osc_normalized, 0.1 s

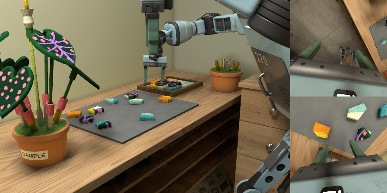R 461 -458 97, 7 0 -100, 100 -2 7, 68. L 512 305 373, -1 0 -100, 0 -100 0, 110. Base. Camera 553 1019 470, -3 -96 -29, -100 4 -2

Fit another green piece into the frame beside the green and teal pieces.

[0.040, 0.161, -0.003, 0.000, 0.004, 0.049, -0.23, 0.000, 0.000, 0.000, 0.000, 0.000, 0.000, -1.00, 0.000, 0.000, 0.000]
